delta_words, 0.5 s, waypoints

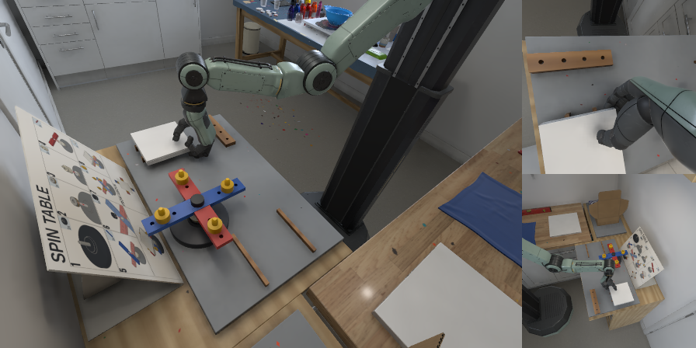R -182 550 648, -62 78 10, 77 63 -12, 45, tips 19 24 148, 31 88 150, 8 89 150, -13 48 80. Base. Camera 606, 8 71 70, 99 -11 0

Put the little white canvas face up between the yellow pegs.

R left 8 up 1 away 1 tipaway 0 close 1t500500500i500500500m501500500r500500500 B500500500
